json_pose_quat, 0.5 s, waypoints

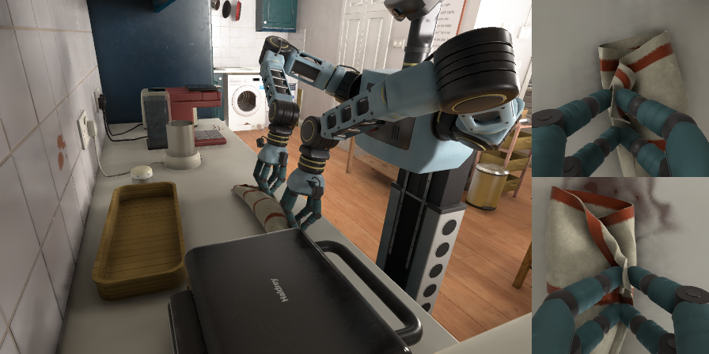R 414 -105 43, 19 0 -98, -96 -21 -19, 0, tips 19 -3 131, 19 12 132, -19 4 132, -19 -5 132. L 417 92 43, 20 0 -98, 95 -24 19, 0, tips 19 3 131, 19 -13 132, -19 -5 132, -19 5 132. Base. Camera 729 670 442, -34 -85 -40, -93 36 3
{"right": {"position": [0.414, -0.105, 0.043], "rotation": [0.062, -0.773, 0.627, -0.076], "gripper": 0.000, "thumb": [0.019, -0.003, 0.131], "index": [0.019, 0.012, 0.132], "middle": [-0.019, 0.004, 0.132], "ring": [-0.019, -0.005, 0.132]}, "left": {"position": [0.417, 0.092, 0.043], "rotation": [0.063, 0.783, 0.614, 0.078], "gripper": 0.000, "thumb": [0.019, 0.003, 0.131], "index": [0.019, -0.013, 0.132], "middle": [-0.019, -0.005, 0.132], "ring": [-0.019, 0.005, 0.132]}, "base": [0.000, 0.000, 0.000]}

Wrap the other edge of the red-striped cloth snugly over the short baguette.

{"right": {"position": [0.405, -0.107, 0.052], "rotation": [0.059, -0.773, 0.627, -0.076], "gripper": 0.005, "thumb": [0.019, -0.015, 0.131], "index": [0.019, 0.014, 0.131], "middle": [-0.019, 0.015, 0.130], "ring": [-0.019, -0.014, 0.131]}, "left": {"position": [0.408, 0.094, 0.051], "rotation": [0.060, 0.783, 0.614, 0.079], "gripper": 0.005, "thumb": [0.019, 0.015, 0.131], "index": [0.019, -0.014, 0.131], "middle": [-0.019, -0.014, 0.131], "ring": [-0.019, 0.015, 0.131]}, "base": [0.000, 0.000, -0.001]}
